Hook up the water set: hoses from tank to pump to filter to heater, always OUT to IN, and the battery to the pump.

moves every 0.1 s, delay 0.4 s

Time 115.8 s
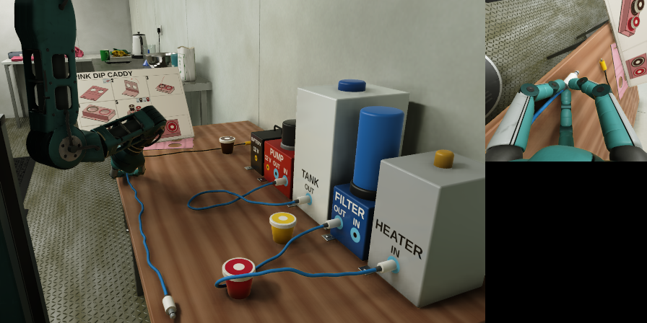C520 R413608521472568568567464565007t500489652i510506652m489506653e406561438

Ri498499499
hold
hold
R512497500500506500500
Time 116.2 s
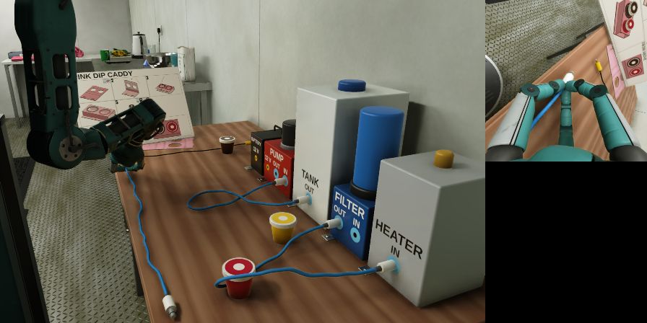C520 R413604521472568567567464565005t500489652i507504651m489506653e406561438

R524494499501513500500
R530492499502517500500
R533492499502518500500
R535491499501519500500
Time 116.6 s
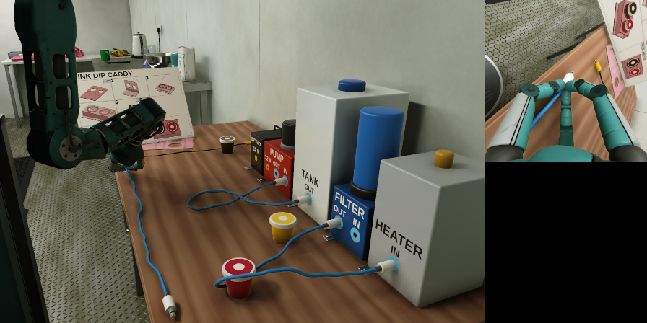C520 R415603521474568568569464562005t500489652i507504651m489506653e405561438

R535490498501519500500
R535488498502519500500
R535488497502519500500
R535488497502519499500
